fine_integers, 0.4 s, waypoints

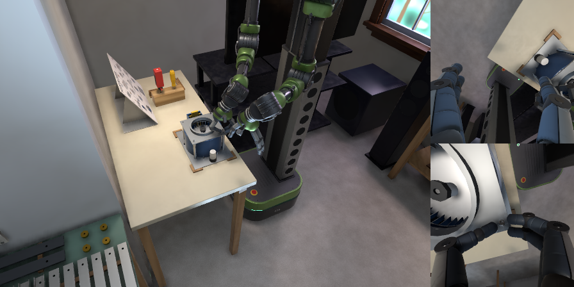R 405 141 925, -5 1 -100, -98 19 5, 14, tips 0 -16 129, 12 15 131, -12 15 131. L 401 342 1039, 0 -1 -100, 50 -86 1, 126, tips 0 75 146, 12 -74 146, -12 -74 147. Base. Camera 857 1047 1867, -29 -64 -71, -91 41 1
40464,14087,92520,19798,-23905,-628,1396,0,-1585,12904,1152,1544,13081,-1152,1497,13057,40134,34224,103941,30268,8191,27,12610,0,7484,14551,1151,-7434,14631,-1152,-7402,14669,0,0,0

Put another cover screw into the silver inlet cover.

40466,14083,92448,19795,-23898,-634,143,0,-908,12938,1152,842,13087,-1152,799,13069,40161,34257,103924,30343,7952,1,12551,0,7478,14555,1152,-7426,14638,-1152,-7393,14676,45,0,0
